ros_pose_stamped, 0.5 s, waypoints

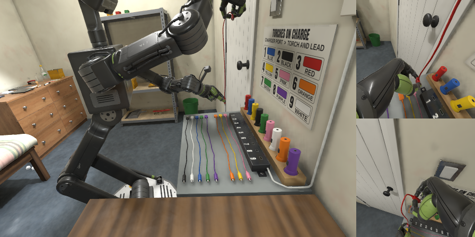R 585 -50 1259, 16 50 -85, 96 -28 1, 1, tips 18 34 106, 19 56 108, 6 45 64, -10 43 57, -22 42 51. L 555 -23 896, 69 -30 -66, -37 -93 3, 3, tips 15 -34 124, 16 -61 125, 7 -44 63, -10 -42 56, -22 -42 51. Base. Camera 210 -845 1241, 11 89 -44, 98 -17 -11
right_pose: {position: {x: 0.5848, y: -0.0499, z: 1.2592}, orientation: {x: -0.771, y: -0.577, z: -0.219, w: 0.157}}
right_gripper: {position: 0.0014}
right_thumb: {thumb_x: 0.0177, thumb_y: 0.0339, thumb_z: 0.1064}
right_index: {index_x: 0.0186, index_y: 0.0557, index_z: 0.1076}
right_middle: {middle_x: 0.0061, middle_y: 0.0449, middle_z: 0.0635}
right_ring: {ring_x: -0.0098, ring_y: 0.0427, ring_z: 0.0568}
right_little: {little_x: -0.0220, little_y: 0.0420, little_z: 0.0513}
left_pose: {position: {x: 0.5550, y: -0.0229, z: 0.8963}, orientation: {x: 0.896, y: -0.167, z: 0.400, w: 0.092}}
left_gripper: {position: 0.0031}
left_thumb: {thumb_x: 0.0152, thumb_y: -0.0344, thumb_z: 0.1239}
left_index: {index_x: 0.0160, index_y: -0.0608, index_z: 0.1250}
left_middle: {middle_x: 0.0069, middle_y: -0.0443, middle_z: 0.0632}
left_ring: {ring_x: -0.0101, ring_y: -0.0417, ring_z: 0.0565}
left_little: {little_x: -0.0218, little_y: -0.0418, little_z: 0.0509}
base: {forward: 0.0000, left: 0.0000, turn_left: 0.000}

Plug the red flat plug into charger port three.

right_pose: {position: {x: 0.5964, y: -0.0417, z: 1.1892}, orientation: {x: -0.803, y: -0.474, z: -0.334, w: 0.135}}
right_gripper: {position: 0.0000}
right_thumb: {thumb_x: 0.0179, thumb_y: 0.0369, thumb_z: 0.1044}
right_index: {index_x: 0.0201, index_y: 0.0511, index_z: 0.1056}
right_middle: {middle_x: 0.0061, middle_y: 0.0450, middle_z: 0.0644}
right_ring: {ring_x: -0.0098, ring_y: 0.0428, ring_z: 0.0567}
right_little: {little_x: -0.0217, little_y: 0.0420, little_z: 0.0511}
left_pose: {position: {x: 0.5555, y: 0.0380, z: 0.9063}, orientation: {x: 0.904, y: -0.222, z: 0.354, w: 0.092}}
left_gripper: {position: 0.0000}
left_thumb: {thumb_x: 0.0171, thumb_y: -0.0500, thumb_z: 0.1185}
left_index: {index_x: 0.0186, index_y: -0.0458, index_z: 0.1201}
left_middle: {middle_x: 0.0069, middle_y: -0.0447, middle_z: 0.0630}
left_ring: {ring_x: -0.0098, ring_y: -0.0412, ring_z: 0.0574}
left_little: {little_x: -0.0213, little_y: -0.0413, little_z: 0.0511}
base: {forward: 0.0000, left: 0.0003, turn_left: 0.000}
